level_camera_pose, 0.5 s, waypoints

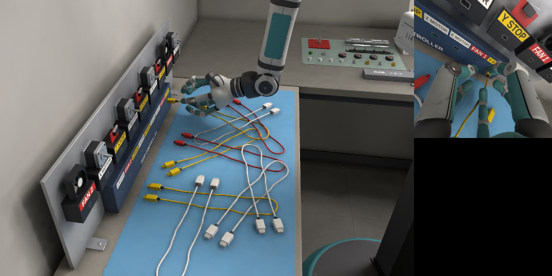R -62 611 1046, -91 35 23, 34 28 90, 40, tips 0 -28 147, 27 -9 147, 17 23 147, -16 23 147, -26 -8 147. Camera 688, -1 59 81, 100 1 0
R485653511409535523534528590040t500500500i500500500m500500500r500500500l500500500

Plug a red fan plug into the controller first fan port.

R484657486437571532563522575041m500499500
